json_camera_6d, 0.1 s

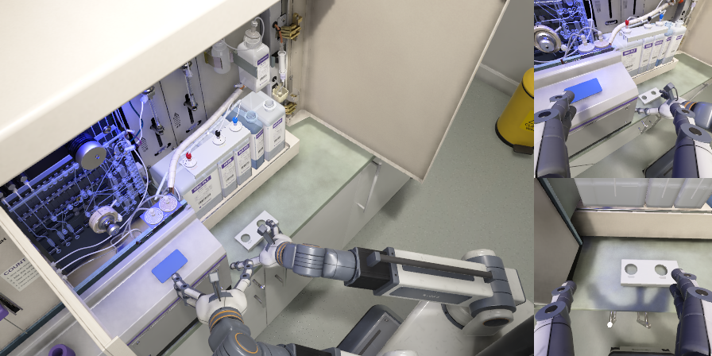R -34 178 1255, -51 -1 86, 65 -66 38, 126, tips 0 -75 146, 12 74 146, -12 74 147. L -109 197 969, -24 -35 90, 96 -20 17, 126, tips 0 75 145, 12 -74 147, -12 -74 147. Camera 1208, -1 -56 -83
{"right": {"position": [-0.034, 0.178, 1.255], "rotation": [-0.563, -0.751, -0.345, 0.648, -0.660, 0.380], "gripper": 0.126, "thumb": [0.000, -0.075, 0.146], "index": [0.012, 0.074, 0.146], "middle": [-0.012, 0.074, 0.147]}, "left": {"position": [-0.109, 0.197, 0.969], "rotation": [-0.121, -0.913, -0.390, 0.964, -0.202, 0.175], "gripper": 0.126, "thumb": [0.000, 0.075, 0.145], "index": [0.012, -0.074, 0.147], "middle": [-0.012, -0.074, 0.147]}}

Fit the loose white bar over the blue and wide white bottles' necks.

{"right": {"position": [-0.020, 0.156, 1.268], "rotation": [-0.563, -0.751, -0.345, 0.648, -0.660, 0.380], "gripper": 0.126, "thumb": [0.000, -0.075, 0.146], "index": [0.012, 0.073, 0.147], "middle": [-0.012, 0.074, 0.147]}, "left": {"position": [-0.108, 0.196, 0.970], "rotation": [-0.120, -0.913, -0.389, 0.964, -0.202, 0.175], "gripper": 0.126, "thumb": [0.000, 0.075, 0.145], "index": [0.012, -0.074, 0.147], "middle": [-0.012, -0.074, 0.147]}}
